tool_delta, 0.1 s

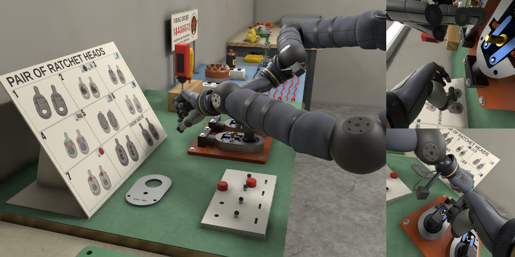R 121 354 933, -21 96 -17, -97 -22 -7, 0, tips 22 44 80, 17 48 125, 6 44 74, -10 41 66, -22 39 59. L -44 362 948, -70 69 21, -3 26 -97, 5, tips 18 -33 106, 18 -62 108, 7 -44 74, -10 -40 66, -22 -39 59. Base. Camera 422, 0 37 93, 100 0 0

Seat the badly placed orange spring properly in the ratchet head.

R498501499513499511500t500500500i500500500m500500500r500499501l500500500 L500500500500500500501t500501500i500500500m500500500r500500500l500500500 B500500500
